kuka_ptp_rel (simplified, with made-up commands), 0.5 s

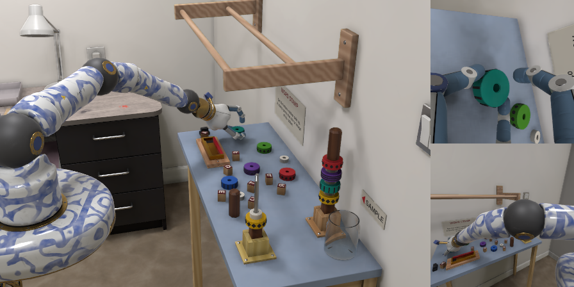R joints -76 82 -40 54 58 4 51, 528 649 50, 63 51 -59, 77 -49 40, 45, tips 0 -33 146, 21 12 144, -28 19 147. Torso joints 533. Base. Camera 492 -912 799, -2 89 -46, 100 2 -1

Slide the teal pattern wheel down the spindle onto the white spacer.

PTP_REL {A1 22.93, A2 -25.22, A3 37.91, A4 29.19, A5 -20.93, A6 -16.48, A7 -9.07}
GRIP(29.7)
SET_middle({middle_x -0.5, middle_y -2.3, middle_z -1.1})
